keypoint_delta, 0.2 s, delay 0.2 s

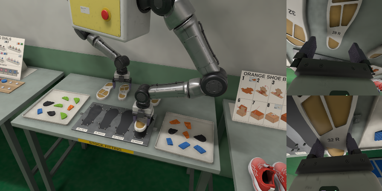R 25 699 808, 0 100 0, 97 1 -23, 61. L -108 694 1139, 0 100 0, 100 0 -4, 94. Base. Camera 767, 3 55 83, 100 -5 0

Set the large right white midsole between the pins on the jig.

R500504494516499495485499504 L505501499501500499501501499 B500500500
